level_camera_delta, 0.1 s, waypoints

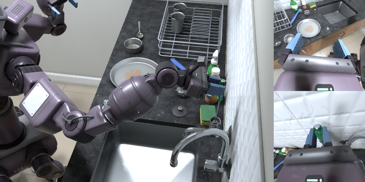R 237 793 830, 96 26 -9, -9 0 -100, 21. L -356 893 1487, 70 37 -61, -69 11 -71, 94. Camera 1210, -2 69 72, 100 3 0

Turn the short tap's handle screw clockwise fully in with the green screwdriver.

R501501498500479500480 L500501501501500499500
